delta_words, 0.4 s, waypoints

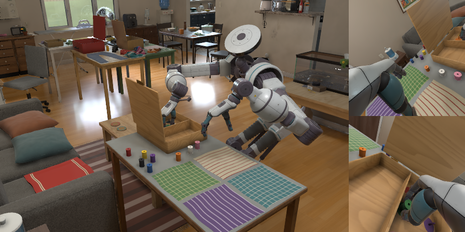R -64 861 1820, 0 100 0, -82 0 -58, 21, tips 22 36 153, 30 79 155, 6 77 154. L 199 697 1418, 0 100 0, 97 0 25, 119, tips 21 13 152, 30 -130 154, 6 -130 154. Base. Camera 915, -1 40 92, 100 3 0

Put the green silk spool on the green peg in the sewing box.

R right 0 tipaway 0 open 1t500499500i500501500m500500500 L right 0
